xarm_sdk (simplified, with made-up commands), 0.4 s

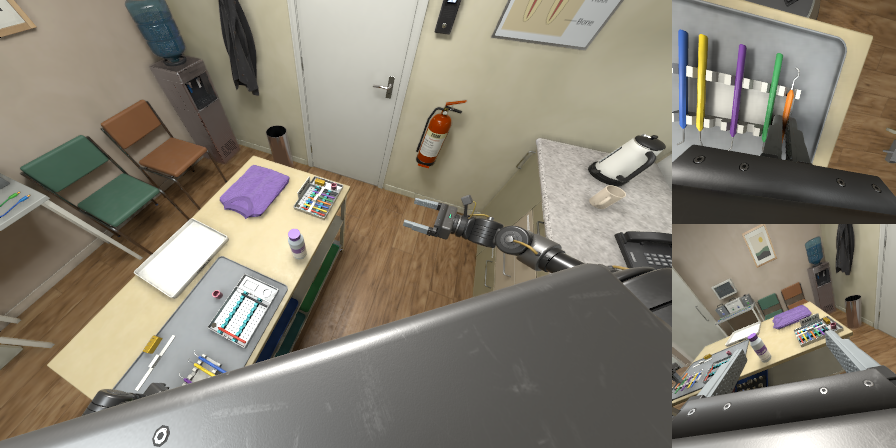R 479 -378 298, 69 71 -16, 70 -70 -15, 110. L 166 466 31, -11 -13 -99, -77 64 0, 7. Base. Camera 119 -19 881, 54 -15 -83, -26 -96 0
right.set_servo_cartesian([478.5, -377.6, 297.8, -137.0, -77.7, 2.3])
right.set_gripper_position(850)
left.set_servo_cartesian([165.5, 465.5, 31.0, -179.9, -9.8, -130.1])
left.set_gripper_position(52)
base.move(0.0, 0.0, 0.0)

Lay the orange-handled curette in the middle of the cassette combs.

left.set_servo_cartesian([178.7, 454.5, 61.6, -179.7, -10.2, -140.4])
left.set_gripper_position(0)
